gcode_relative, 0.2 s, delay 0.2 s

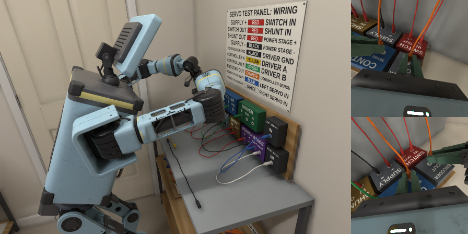R 639 65 173, 49 45 -74, 10 82 56, 10. L 647 151 174, 41 -26 -88, 11 97 -23, 10. Base. Camera 49 -897 594, 31 86 -41, 92 -37 -7

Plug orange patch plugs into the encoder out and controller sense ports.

T1 G91 G1 X4.9 Y-1.0 Z0.0 A0.0 B0.0 C0.0 S0.2
T2 G91 G1 X4.4 Y-0.7 Z-0.5 A0.0 B0.0 C0.0 S0.0
